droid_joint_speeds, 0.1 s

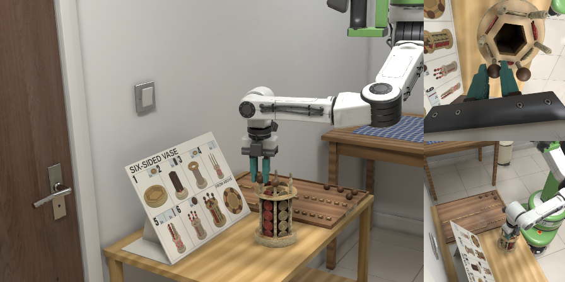R joints -95 71 91 90 -71 -89 -94, 667 352 203, 0 0 -100, -99 -15 0, 25. Torso joints 546. Base. Camera 29 1780 774, 47 -84 -28, -88 -48 -3

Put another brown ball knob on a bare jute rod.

[0.00, 0.00, 0.00, 0.00, 0.00, 0.00, 0.00, 0.59, 0.000, 0.000, 0.000, 0.00]
